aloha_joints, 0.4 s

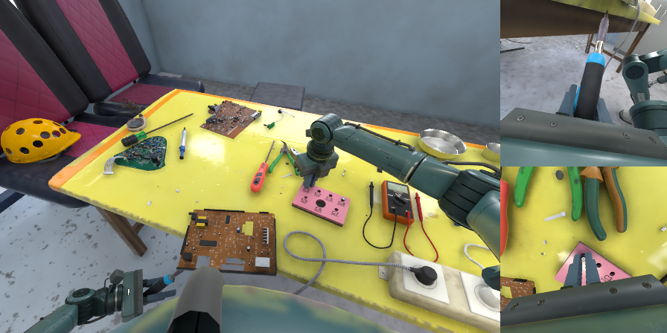R joints 55 40 -63 76 64 -85 21, 529 -273 634, 2 1 -100, 17 -99 -1, 8. L joints 13 35 -48 53 138 -61 -131, 359 173 466, 16 -93 -34, -99 -17 -1, 26. Torso joints 235. Base. Head -10 45. Camera 109 -14 1165, 70 -12 -71, -17 -99 0
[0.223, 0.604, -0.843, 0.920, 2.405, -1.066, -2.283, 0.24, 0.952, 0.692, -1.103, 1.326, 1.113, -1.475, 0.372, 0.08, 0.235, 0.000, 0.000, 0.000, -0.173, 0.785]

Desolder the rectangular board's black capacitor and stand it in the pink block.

[0.224, 0.605, -0.843, 0.921, 2.404, -1.065, -2.281, 0.00, 0.945, 0.688, -1.105, 1.318, 1.109, -1.465, 0.369, 0.00, 0.235, 0.000, 0.000, 0.000, -0.172, 0.785]
